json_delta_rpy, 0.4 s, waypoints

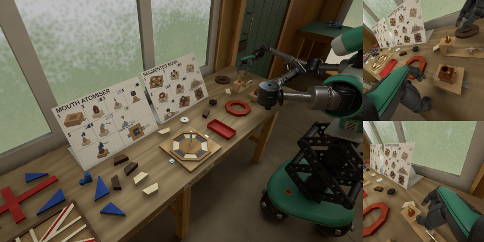R 669 42 124, -27 61 -74, 91 41 0, 16, tips 15 25 124, 15 68 125, 7 44 75, -10 40 66, -22 39 60. L 437 99 81, 11 -11 -99, -68 -74 1, 60, tips 15 -9 124, 24 -84 125, 6 -84 125, -10 -40 66, -21 -39 59. Base. Camera -19 1269 789, 56 -54 -63, -69 -73 1

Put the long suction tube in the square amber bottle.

{"right": {"position": {"x": -0.1, "y": 0.2, "z": -0.2}, "thumb": {"thumb_x": 0.5, "thumb_y": 0.2, "thumb_z": 0.0}, "index": {"index_x": -0.2, "index_y": 0.3, "index_z": 0.0}, "ring": {"ring_x": -0.1, "ring_y": 0.8, "ring_z": -0.6}, "little": {"little_x": 0.2, "little_y": 0.0, "little_z": 0.1}}, "left": {"position": {"x": -32.2, "y": 9.8, "z": -24.6}, "rotation": {"roll": 6.5, "pitch": 6.7, "yaw": 22.3}, "grip": 0.63, "thumb": {"thumb_x": 0.0, "thumb_y": -0.1, "thumb_z": 0.0}, "index": {"index_x": 0.0, "index_y": -0.2, "index_z": 0.0}, "middle": {"middle_x": 0.0, "middle_y": -0.2, "middle_z": 0.0}, "ring": {"ring_x": -0.2, "ring_y": -0.2, "ring_z": -0.7}, "little": {"little_x": 0.7, "little_y": -0.1, "little_z": -0.6}}}
